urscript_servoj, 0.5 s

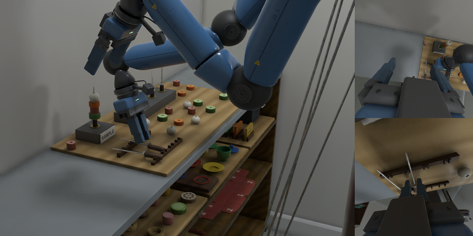R joints -16 31 48 12 -98 33, 503 -50 50, -36 11 -93, -30 -95 0, 18. L joints -12 13 122 0 -105 0, 549 117 308, 49 -10 -87, -21 -98 0, 94. Torso joints 803. Base. Camera 108 1289 651, 20 -91 -36, -97 -22 2
servoj([-0.2726, 0.5364, 0.8436, 0.2100, -1.7035, 0.5752]) # right
rq_move(205) # right
servoj([-0.2070, 0.2275, 2.1341, -0.0023, -1.8371, -0.0040]) # left
rq_move(0) # left
set_torso([0.803])
set_base([0.000, 0.000, 0.0000])

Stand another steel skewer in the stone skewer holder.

servoj([-0.2714, 0.5575, 0.7526, 0.2084, -1.6307, 0.5661]) # right
rq_move(255) # right
servoj([-0.2064, 0.2278, 2.1332, -0.0017, -1.8368, -0.0042]) # left
set_base([0.000, 0.000, 0.0001])
